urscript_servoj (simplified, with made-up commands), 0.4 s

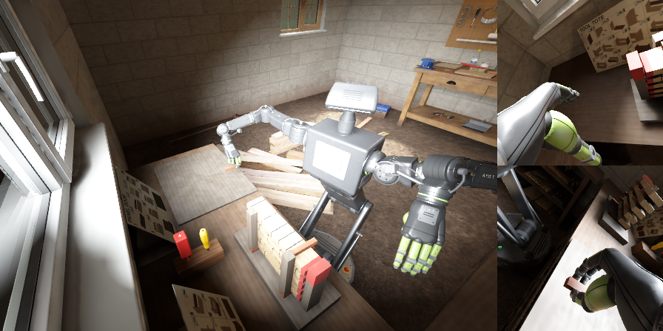R joints 96 108 -104 93 125 -86 -98, 240 -512 93, 0 1 -100, 18 98 1, 11, tips 15 34 124, 24 60 125, 6 60 125, -9 40 60, -21 40 54. L joints 7 111 24 117 96 -82 47, 385 381 362, 0 0 -100, -97 -26 0, 96, tips 15 12 123, 21 -106 124, 4 -106 125, -13 -107 122, -28 -104 102. Torso joints 405. Base. Camera 904 389 896, -52 -62 -59, -75 67 -3
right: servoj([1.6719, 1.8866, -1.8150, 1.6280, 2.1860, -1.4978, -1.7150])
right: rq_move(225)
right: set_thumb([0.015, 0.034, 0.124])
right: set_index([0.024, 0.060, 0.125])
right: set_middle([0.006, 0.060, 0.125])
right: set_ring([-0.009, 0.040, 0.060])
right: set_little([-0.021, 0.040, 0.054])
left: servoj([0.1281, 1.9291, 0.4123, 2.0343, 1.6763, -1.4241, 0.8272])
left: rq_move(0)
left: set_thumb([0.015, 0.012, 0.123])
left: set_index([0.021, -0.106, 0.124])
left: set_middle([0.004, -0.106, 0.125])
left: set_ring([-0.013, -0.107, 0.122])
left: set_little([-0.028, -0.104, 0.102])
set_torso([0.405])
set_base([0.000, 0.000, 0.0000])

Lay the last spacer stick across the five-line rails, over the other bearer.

right: servoj([1.7818, 1.8155, -1.7060, 1.8582, 2.1811, -1.5013, -1.3401])
right: rq_move(255)
right: set_thumb([0.017, 0.049, 0.119])
right: set_index([0.023, 0.052, 0.123])
right: set_middle([0.006, 0.054, 0.122])
right: set_ring([-0.009, 0.041, 0.057])
right: set_little([-0.021, 0.041, 0.052])
left: servoj([0.1294, 1.9242, 0.4089, 2.0391, 1.6710, -1.4236, 0.8298])
set_torso([0.407])
set_base([0.000, 0.000, 0.0002])
